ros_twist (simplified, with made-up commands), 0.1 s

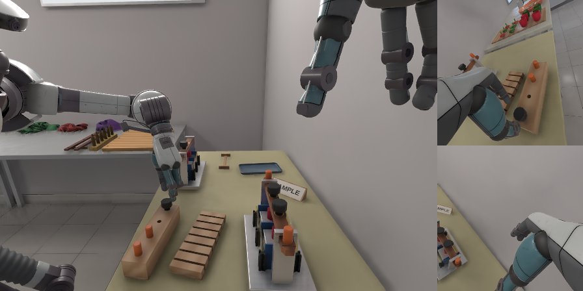R 680 -612 430, 0 0 -100, 100 0 0, 119, tips 21 -14 152, 30 130 154, 6 130 155. L 529 -157 112, 0 0 -100, -19 98 0, 27, tips 21 -25 153, 22 -91 155, 9 -54 92. Base. Camera 446 -784 461, 35 88 -32, 93 -37 -2

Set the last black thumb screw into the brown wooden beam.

right_twist: {linear: {x: 0.000, y: 0.000, z: 0.000}, angular: {x: 0.00, y: 0.00, z: 0.00}}
right_gripper: {position: 0.119}
right_thumb: {thumb_x: 0.000, thumb_y: 0.000, thumb_z: 0.000}
right_index: {index_x: 0.000, index_y: 0.000, index_z: 0.000}
right_middle: {middle_x: 0.000, middle_y: 0.000, middle_z: 0.000}
left_twist: {linear: {x: -0.021, y: -0.006, z: -0.080}, angular: {x: 0.00, y: 0.00, z: 0.00}}
left_gripper: {position: 0.027}
left_thumb: {thumb_x: 0.000, thumb_y: 0.000, thumb_z: 0.000}
left_index: {index_x: 0.000, index_y: 0.000, index_z: 0.000}
left_middle: {middle_x: 0.000, middle_y: 0.000, middle_z: 0.000}
cmd_vel: {linear: {x: 0.000, y: 0.000}, angular: {z: 0.00}}
